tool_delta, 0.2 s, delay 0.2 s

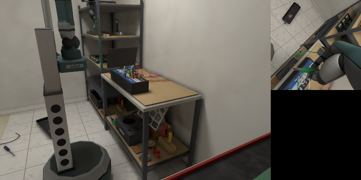R -336 -10 1601, 36 88 -32, -36 45 82, 1, tips 15 35 124, 16 57 125, 7 45 62. Base. Camera 1339, 0 35 94, 100 0 0

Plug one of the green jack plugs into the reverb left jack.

R497493486500500500499t506522492i504479491m500500500 B500500500
